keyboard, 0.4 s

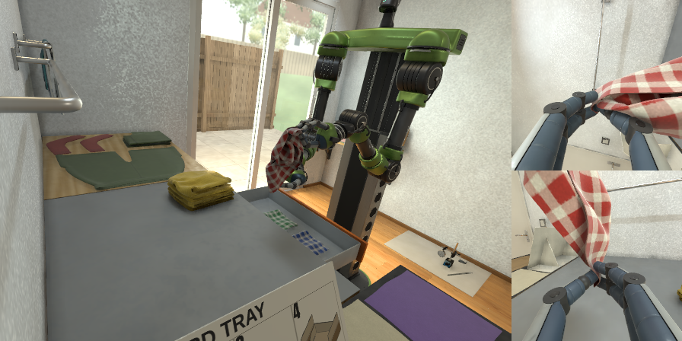R 132 377 869, -60 -1 -80, -80 -7 59, 0, tips 0 -5 146, 12 4 148, -12 2 147. L 161 166 800, -83 -17 -54, -15 99 -8, 0, tips 0 6 146, 12 -7 147, -12 -5 147. Base. Camera 1382, 4 36 93, 99 -12 0

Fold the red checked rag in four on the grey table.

R> a9 r24 w5 i6 e3 j9 L> d13 f5 s22 i1 e1 j1
